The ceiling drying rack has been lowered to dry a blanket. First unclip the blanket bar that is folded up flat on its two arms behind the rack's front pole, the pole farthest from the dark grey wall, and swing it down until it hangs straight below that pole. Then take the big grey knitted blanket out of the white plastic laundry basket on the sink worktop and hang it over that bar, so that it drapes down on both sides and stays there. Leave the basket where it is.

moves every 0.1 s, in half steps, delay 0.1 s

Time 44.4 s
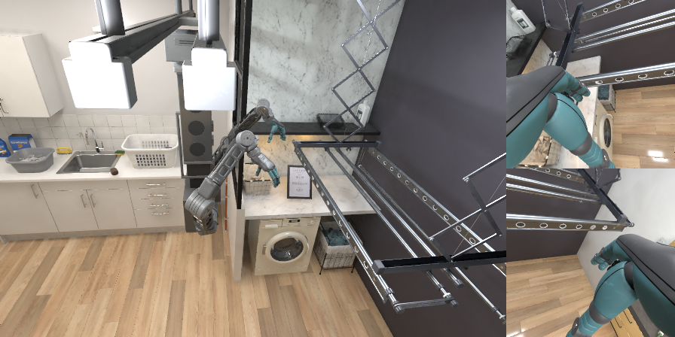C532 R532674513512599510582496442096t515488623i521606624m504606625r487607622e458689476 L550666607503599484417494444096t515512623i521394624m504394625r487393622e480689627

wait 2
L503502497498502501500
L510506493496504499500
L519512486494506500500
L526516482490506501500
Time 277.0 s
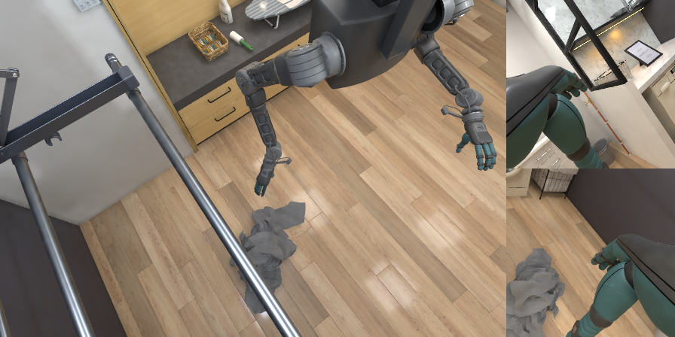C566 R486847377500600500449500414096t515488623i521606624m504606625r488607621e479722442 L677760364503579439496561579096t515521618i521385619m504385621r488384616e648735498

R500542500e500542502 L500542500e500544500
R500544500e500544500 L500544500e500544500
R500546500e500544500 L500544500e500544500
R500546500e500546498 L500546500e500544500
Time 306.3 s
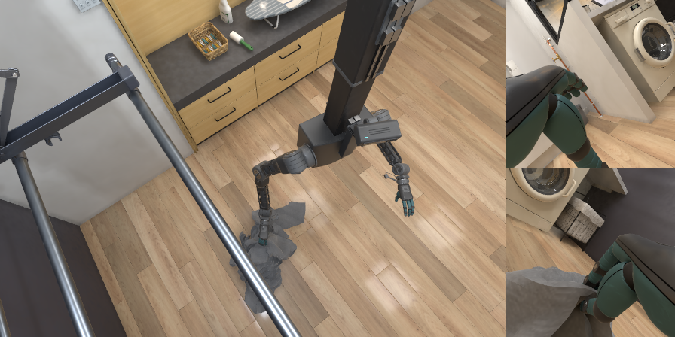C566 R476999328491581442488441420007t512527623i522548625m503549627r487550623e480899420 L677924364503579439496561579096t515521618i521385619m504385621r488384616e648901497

R522422502481496503500
R529420499479494502500
R538420494480494500500
R543418489480494500500
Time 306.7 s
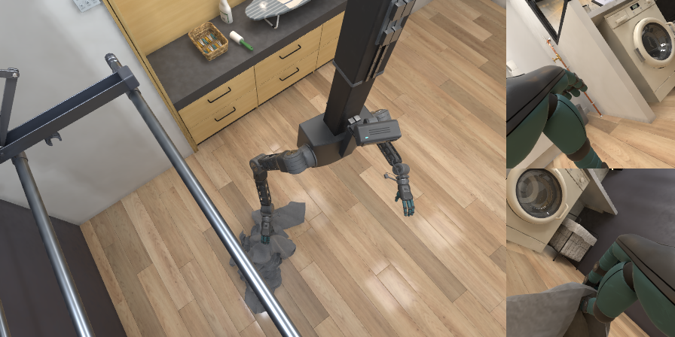C566 R481983328492573432491431428007t512527623i522549625m503550627r487550623e476893429 L677924364503579439496561579096t515521618i521385619m504385621r488384616e648901497

R549418486480494500500
R553420485480492500500
R555420485480492500500e496488513
R556420484480492500500e496490511
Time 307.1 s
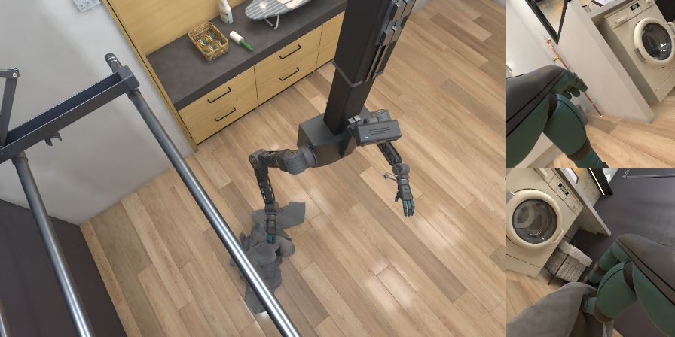C566 R489968326494565424494424436007t512528623i522550625m503550627r487550623e475890435 L677924364503579439496561579096t515521618i521385619m504385621r488384616e647901497

R558420484480492500500e498494510
R558420484478494500500e503498509
R558420484478494500500
R558420482480492500500
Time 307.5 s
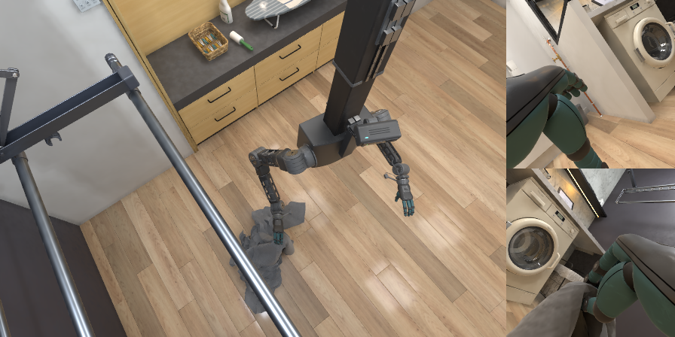C566 R501952323498554416497416446007t512528623i522550626m503550627r487551623e475888438 L677924364503579439496561579096t515521618i521385619m504385621r488384616e647901497

R556420482480492500500r502490495
R556420482480492500500
R556420482478492500500
R552428483480494500500
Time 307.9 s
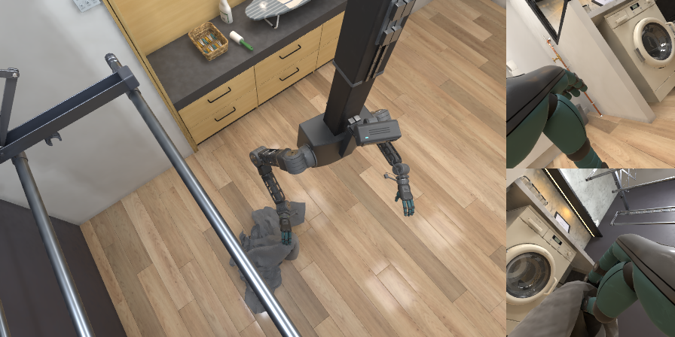C566 R514933319502540409501409460006t512529623i522550626m503550627r487548622e476888439 L677924364503579439496561579096t515521618i521385619m504385621r488384616e647901497

R541442487484494501500
R526462492490496500500
R511482496
hold
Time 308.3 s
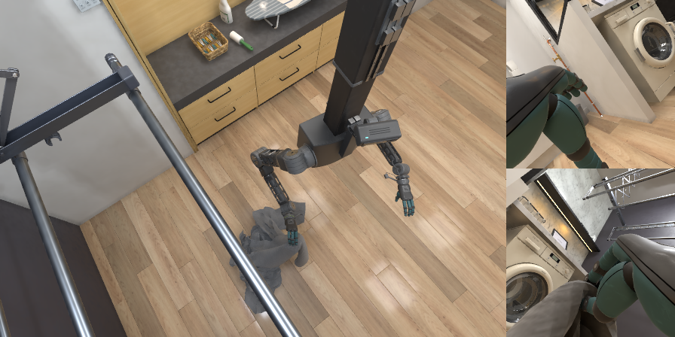C566 R522923316505532406502405468006t513529623i522550626m503550627r487548622e477890438 L677924364503579439496561579096t515521618i521385619m504385621r488384616e647901497

hold
hold
hold
hold
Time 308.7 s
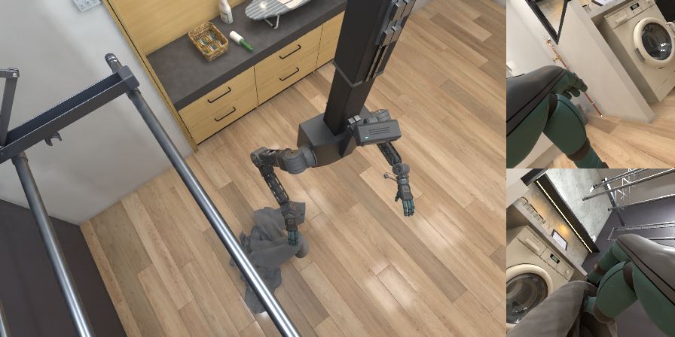C566 R522923316505532405502405468006t513529623i522550626m503550627r487548622e477890438 L677924364503579439496561579096t515521618i521385619m504385621r488384616e647901497

R501498496
hold
hold
hold
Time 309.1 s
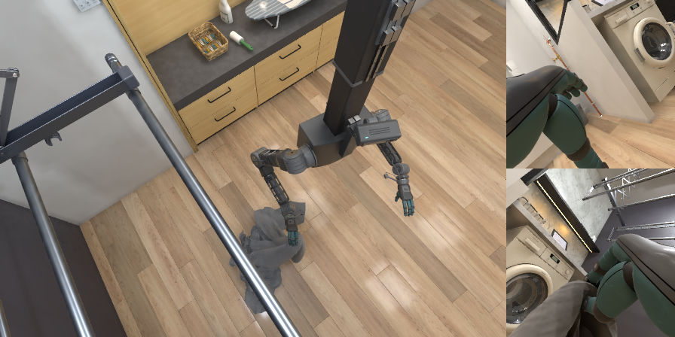C566 R522923316505532405502405468006t513529623i522550626m503550627r487548622e477890438 L677924364503579439496561579096t515521618i521385619m504385621r488384616e647901497

hold
hold
hold
hold
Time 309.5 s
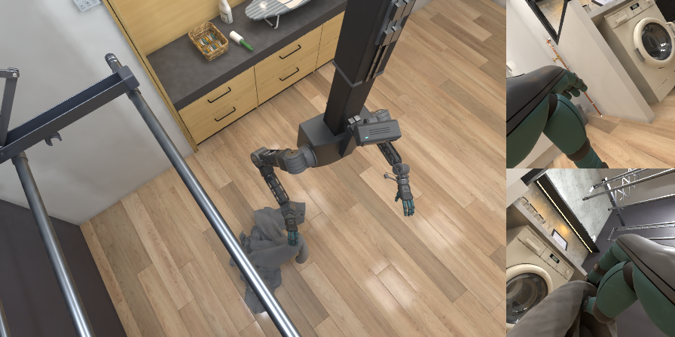C566 R522923316505532405502405468006t513529623i522550626m503550627r487548622e477890438 L677924364503579439496561579096t515521618i521385619m504385621r488384616e647901497

R502494498e493496493 L500496498
R502490498e493490493 L500492498e500490500
R500482500e497484495 L500484498e500482500
R498476500e500478498 L500478500e500476500
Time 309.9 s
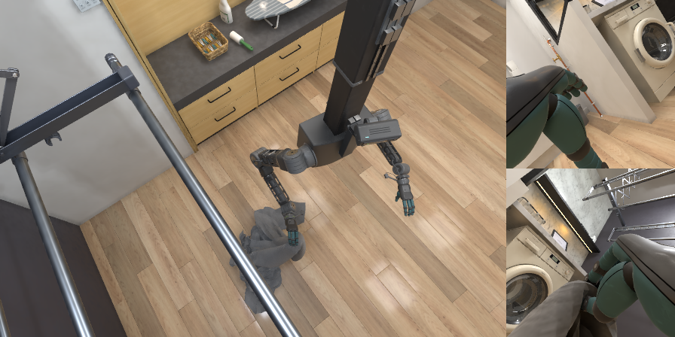C566 R522922316505532405502405468006t513529623i522550626m503550627r487548622e477889437 L677923364503579439496561579096t515521618i521385619m504385621r488384616e647901497

R500468500e500470498 L500470500e500470500
R500462498e500464498 L500464500e500462500
R500456498e500458498 L500458498e500458500
R500450498e500456500 L500452498e498456500
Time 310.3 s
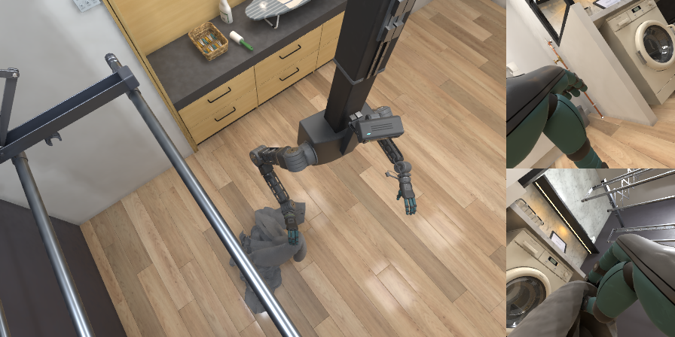C566 R522915316505532405502405468006t513529623i522550626m503550627r487548622e477883438 L677916364503579439496561579096t515521618i521385619m504385621r488384616e647895497

R500444498e498454502 L500446498e496458497
R500444498e498454502 L500446498e496458497
R502450498e498456500 L500452498e498458500
R502454500e500458498 L500458498e500456500
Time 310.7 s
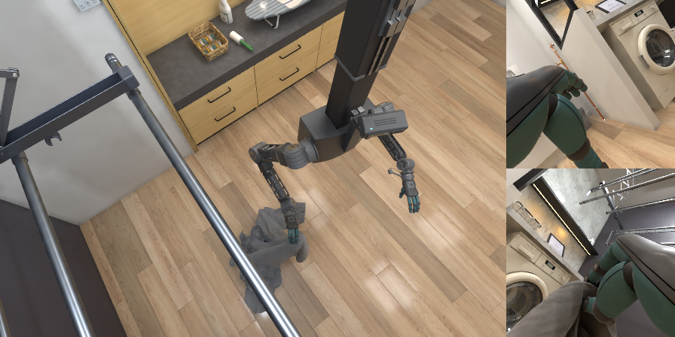C566 R522905316505532405502405468006t513529623i522550626m503549627r487548622e476874438 L677906364503579439496561579096t515521618i521385619m504385621r488384616e647886497

R502454500e500456500 L500456498e500456500
R500452500e500456500 L500454500e500456500
R500454498e498458498 L500456500e500456500
R500454498e498458498 L500458498e500456500
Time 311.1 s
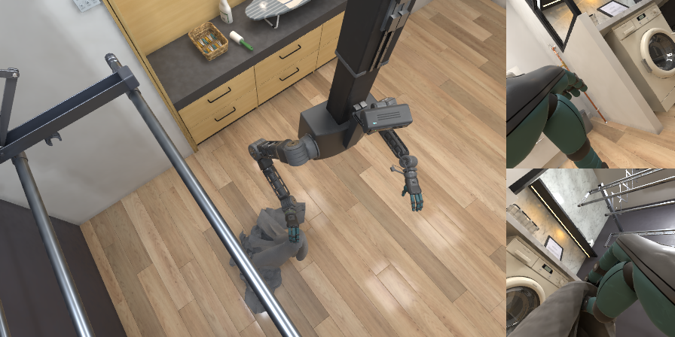C566 R522896316505532406502405468006t513529623i522550626m503549627r487548622e477865438 L677897364503579439496561579096t515521618i521385619m504385621r488384616e647877497

R500452498e500456498 L500456498e500456500
R500452498e500456498 L500456498e500456500
R500456498e500458498 L500458500e502456500
R500458498e500458498 L500460498e502456500
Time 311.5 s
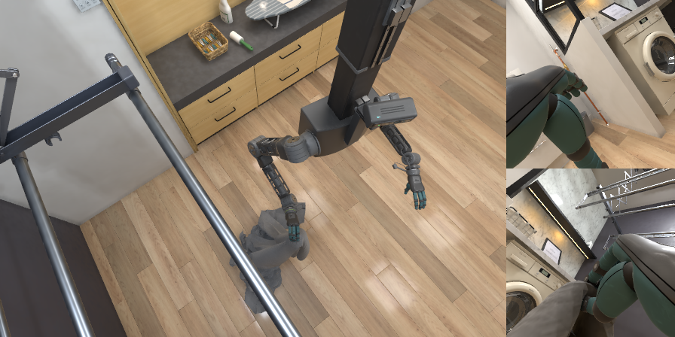C566 R522888316505532405502405468006t513528623i522549625m503548626r487546622e476856438 L677889364503579439496561579096t515521618i521385619m504385621r488384616e647868497

R500452500e500456498 L500456498e500456500
R502452500e498456500 L500456498e500456500
R500454498e498458498 L498456498e500458500
R500456498e500458498 L498458500e500458500
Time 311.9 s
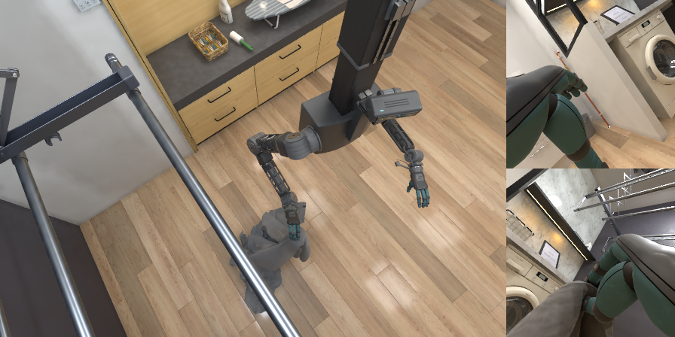C566 R522878316505532405502405468006t513528623i522549625m503548626r487546622e476847438 L677879364503579439496561579096t515521618i521385619m504385621r488384616e647859497

R500454498e500458500 L500456498e500456500
R500454500e500456500 L500458498e500456500
R500452500e500456500 L500456498e500456500
R500452500496500499500e500456500 L500456500e500456500
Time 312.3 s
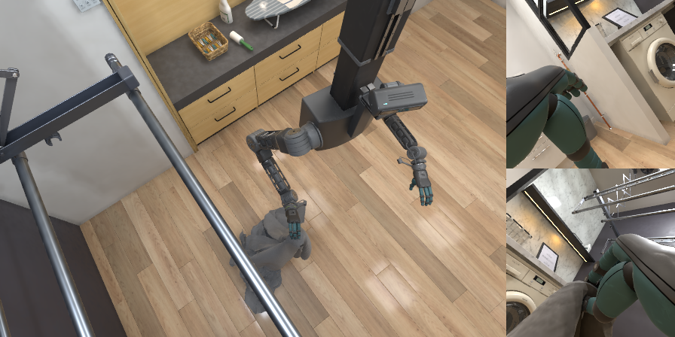C566 R522869316505532405502405468006t513528623i522549625m503548626r487546622e476838438 L677870364503579439496561579096t515521618i521385619m504385621r488384616e647850497

R500452498e500456498 L500456500e500456500
R500452498e500456500 L500454498e500456500
R500452498e498454500 L500456498e500456500
R500452498e498454502 L500454498e500456500
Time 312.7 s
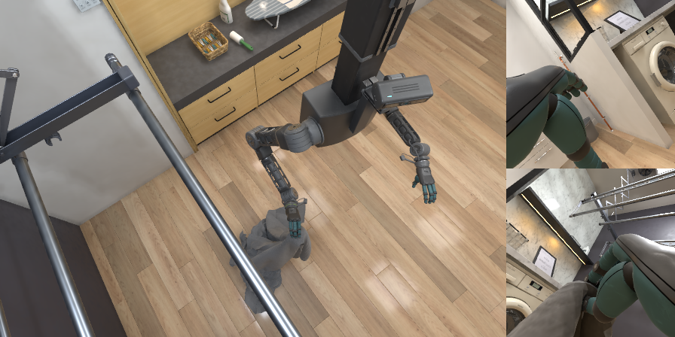C566 R522860316505531405502405469006t513528623i522549625m503548626r487546622e477829438 L677861364503579439496561579096t515521618i521385619m504385621r488384616e647841497

R500454498e498454500 L500458500e500456500
R500452500e500454502 L500456498e500456500
R500452500e500454502 L500456498e500456500
R500452500e500454502 L498454498e500456500
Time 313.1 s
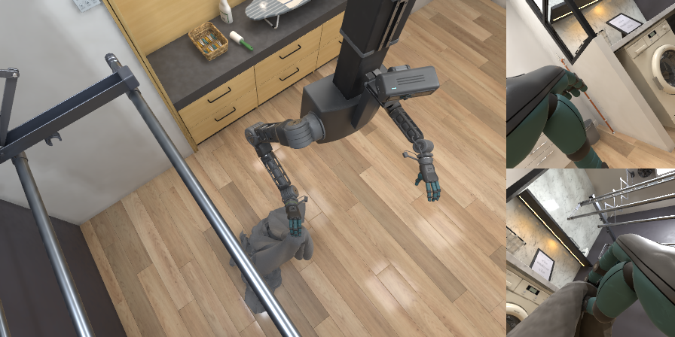C566 R522851316505531405502405469006t513528623i522549625m503548626r487546622e476820438 L677852364503579439496561579096t515521618i521385619m504385621r488384616e647832497

R500454498e500456500 L498456500e500456500
R500452498e498456500 L500456498e500456500
R500454498e498456500 L500458498e502456500
R500452498e498454500 L500458498e502456500
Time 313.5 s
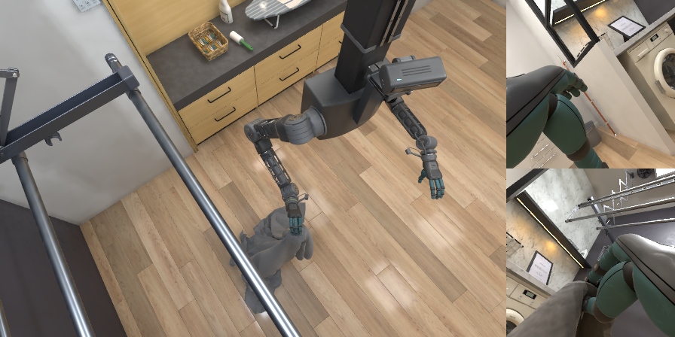C566 R522843316505531405502405469006t513528623i522549625m503548626r487546622e477811438 L677844364503579439496561579096t515521618i521385619m504385621r488384616e647823497

R500452498e500454502 L500456500e500456500
R500452500e500454502 L500456500e500456500
R500452500e500454502 L498456498e500456500
R500454500e498454500 L498458498e502456500
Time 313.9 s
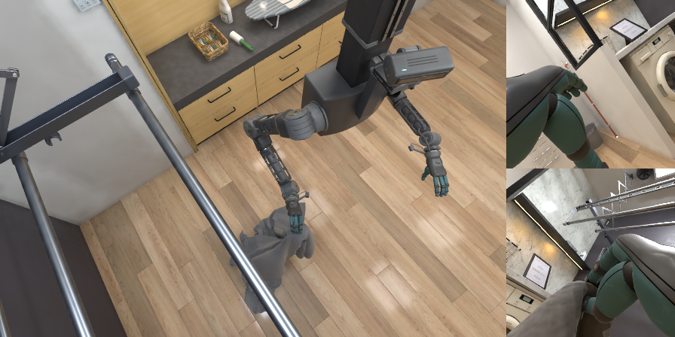C566 R522833316505531405502405469006t513528623i522549625m503548626r487546622e477802438 L677834364503579439496561579096t515521618i521385619m504385621r488384616e647814497

R500456498e500456498 L500458498e502456500
R500462498e501458496 L500466498e504454501
R500468498e500464498 L500472498e504462501
R500476498e500476498 L500480498e502474500
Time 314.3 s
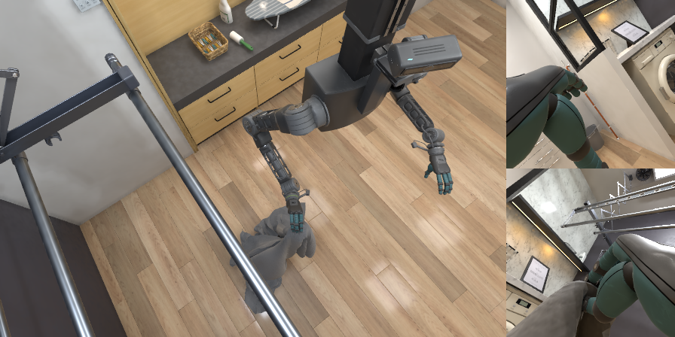C566 R522825316505531405502405469006t513528623i522549625m503548626r487546622e477793437 L677826364503579439496561579096t515521618i521385619m504385621r488384616e647805497

R500482498e500488500 L500486500e500488500
Le500494500
hold
hold
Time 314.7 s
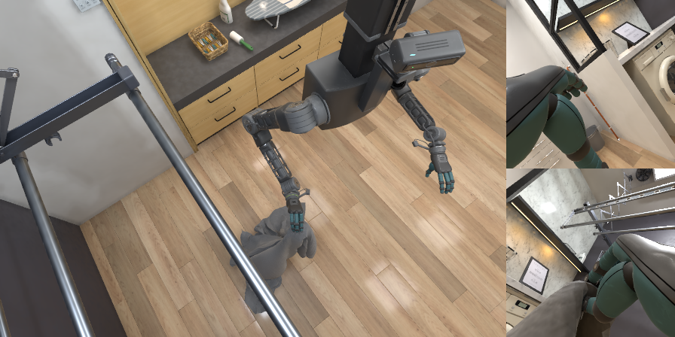C566 R522823316505531405502405469006t513528623i522549625m503548626r487546622e477790437 L677824364503579439496561579096t515521618i521385619m504385621r488384616e647801497

hold
hold
R500492500 L500496498
R500486500e498490502 L500490498e500492500
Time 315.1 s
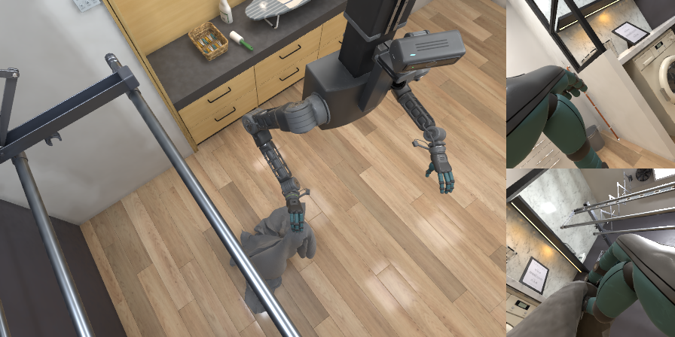C566 R522823316505531405502405469006t513528623i522549625m503548626r487546622e477790437 L677824364503579439496561579096t515521618i521385619m504385621r488384616e647801497

R500478498e498480502 L498482498e500484500
R500470498e498472500 L498474498e500474500
R500464498e500466502 L498468498e500466500
R500456500e500458502 L500460498e500460500
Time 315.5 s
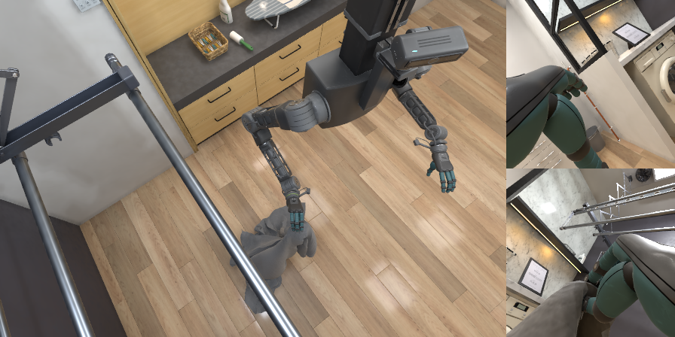C566 R522819316505531405502405469006t513528623i522549625m503548626r487546622e477787437 L677820364503579439496561579096t515521618i521385619m504385621r488384616e647798497

R500448500e500454502 L500454498e500456500
R500442498e497450504 L500448498e498456500
R498440498e497450506 L500442498e496456499
R498442500e499452504 L500446498e496456499
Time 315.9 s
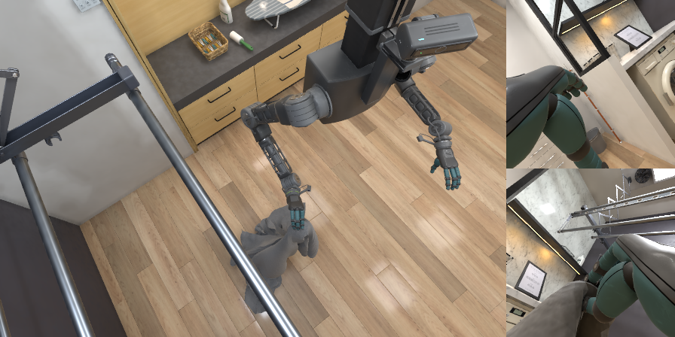C566 R522810316505531405502405469006t513528623i522549625m503548626r487546622e477778437 L677812364503579439496561579096t515521618i521385619m504385621r488384616e647790497

R500448500e500452502 L498452498e498456500
R500452498e500454500 L498456500e500454500
R500452498e498454500 L500456498e500454500
R500450498e498454500 L500456498e500454500
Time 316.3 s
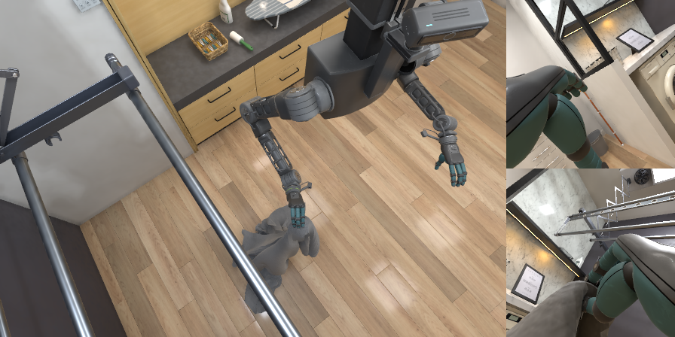C566 R522800316505532405502405468006t513527623i522549625m503548626r487546622e477768438 L677801364503579439496561579096t515521618i521385619m504385621r488384616e647781497

R500448500e498452502 L500454498e500454500
R500446500e500452502 L498452500e500454500
R500450500e500454502 L500454500e500454500
R500450498e500454502 L500454498e500456500
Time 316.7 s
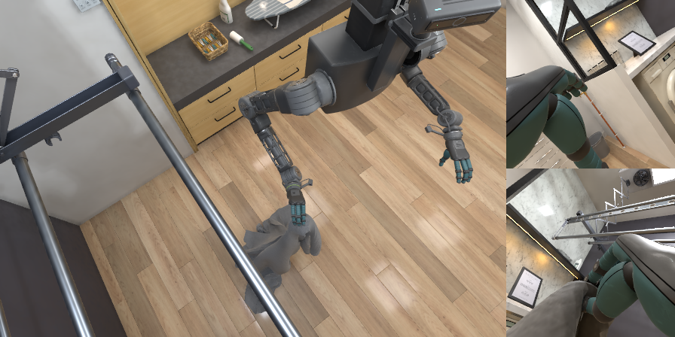C566 R522790316505532405502405468006t513527623i522549625m503548626r487546622e476759438 L677791364503579439496561579096t515521618i521385619m504385621r488384616e647771497

R500450498e498454500 L500456498e502456500
R500450498e498454500 L498456498e502456500
R500450498e498454502 L498456498e500456500
R500450498e500454502 L500456498e500456500
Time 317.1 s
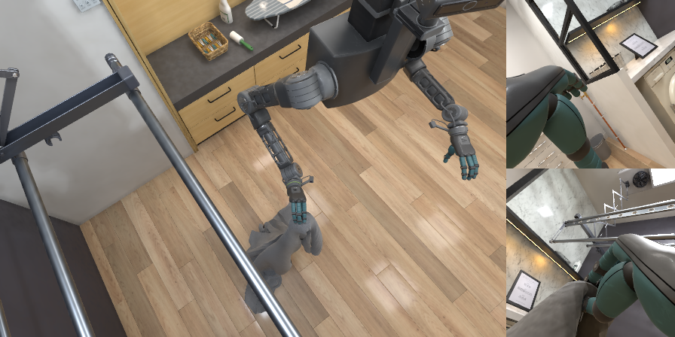C566 R522781316505532405502405468006t513527623i522549625m503548626r488546621e476750438 L677782364503579439496561579096t515521618i521385619m504385621r488384616e647762497

R498452498e500454502 L500456498e500456500
R498450500e500454502 L500456498e500456500
R500450500e498454502 L498456498e500456500
R500448500e498454502 L498454498e500456500
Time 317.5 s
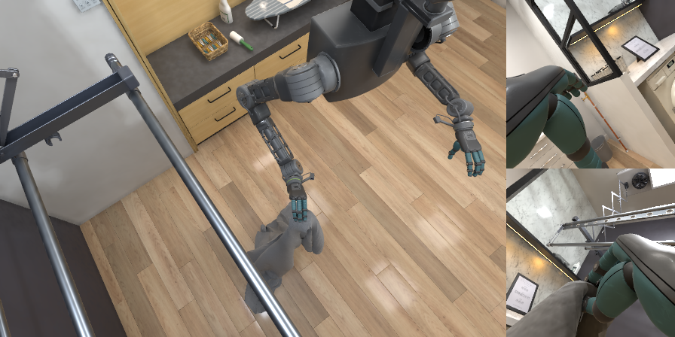C566 R522772316505532405502405468006t513527623i522549625m503548626r488546621e477741438 L677773364503579439496561579096t515521618i521385619m504385621r488384616e647753497

R500448498e498454502 L498454498e500456500
R500452498e500456500 L500458500e500456502
R500452498e500456500 L500458500e500456500
R500452500e500456500 L500458498e502456500
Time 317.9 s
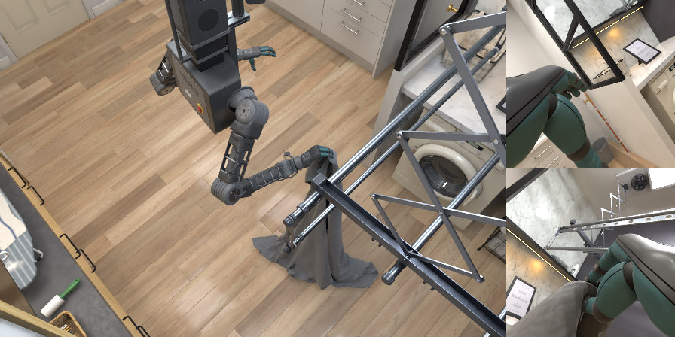C559 R571907516593532521531405507006t513527623i522549625m503548626r488546621e458875451 L498908661560579513423561483096t515521618i521385619m504385621r488384616e372888609

R500448500e499454497 L502454501e500456500
R502450501e499454497 L503456499e500456500
R503450499e498454499 L503454499e500456500
R503452499e500454500 L503458499e500456500
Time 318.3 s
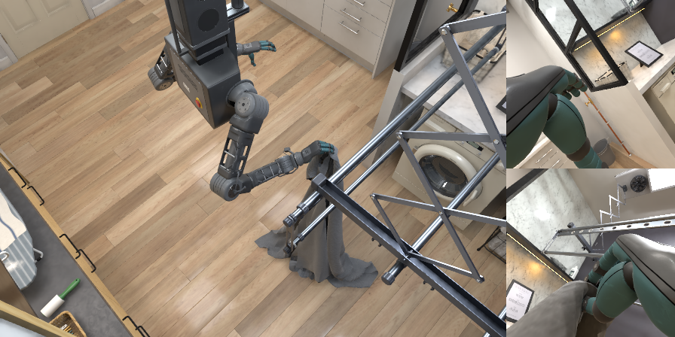C559 R571897516593532521531405507006t513527623i522549625m503548626r488546621e458866451 L498898661560579513423561483096t515521618i521385619m504385621r488384616e372879610

R500450500e499454497 L502456501e500454500
R500448500e499452497 L502456501e500454500
R500450500e501454498 L502456501e499454502
R503458499e502456501 L501462498e497454503
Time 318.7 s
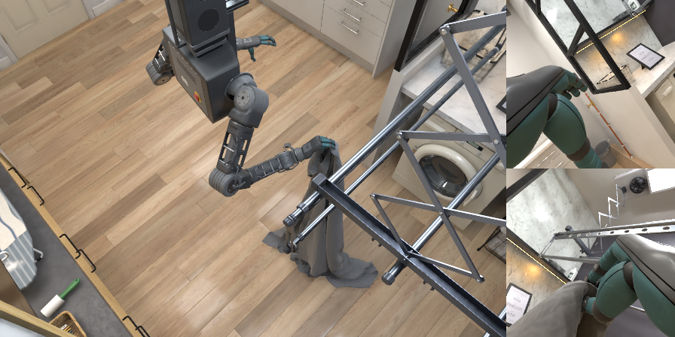C559 R571888516593532521531405507006t513527623i522549625m503548626r488546621e458857451 L498889661560579513423561483096t515521618i521385619m504385621r488384616e372870610

R502466501e502464501 L501472498e496458505
R500474500e504476501 L500480500e499472504
R500482500e503488499 L502488501e500488500
Re500496500
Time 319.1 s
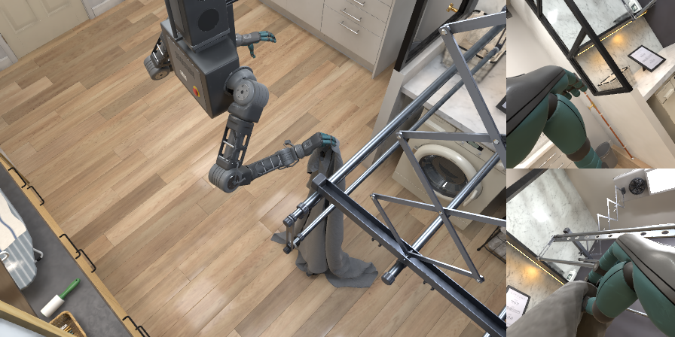C559 R571883516593532521531405507006t514527623i522549625m503548626r488545621e459850452 L498884661560579513423561483096t515521618i521385619m504385621r488384616e371861610

hold
hold
hold
hold
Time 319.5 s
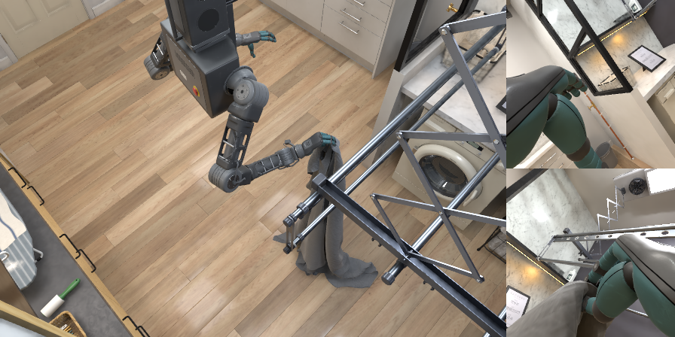C559 R571883516593532521531405507006t514527623i522549625m503548626r488545621e459850452 L498884661560579513423561483096t515521618i521385619m504385621r488384616e372861610

hold
hold
B499500497
B497500490
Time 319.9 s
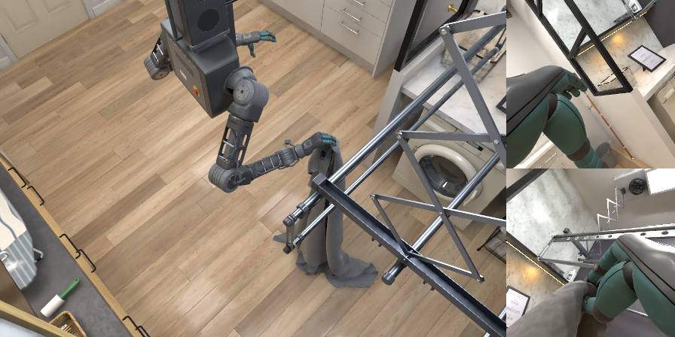C559 R571883516593532521531405507006t514527623i522549625m503548626r488545621e459850452 L498884661560579513423561483096t515521618i521385619m504385621r488384616e372861610

B495499481
B493499472
Rm502486491 B490498463
B487497454
